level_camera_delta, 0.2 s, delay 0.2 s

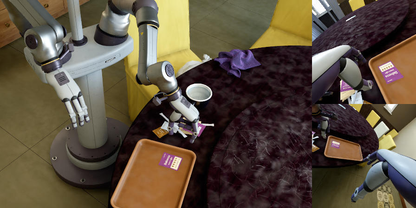R -246 896 897, 0 100 0, 64 0 -77, 106, tips 16 -12 136, 28 115 137, 6 116 138, -18 116 134. L 123 1053 934, -11 98 -15, -95 -6 32, 36, tips 17 -11 137, 26 -91 138, 5 -36 99, -11 -30 88. Camera 1128, 2 69 72, 100 -3 0

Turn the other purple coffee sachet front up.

R500500500500500500500t500500500 L547505567517511497502t499501500i500498500m500500501r500500500
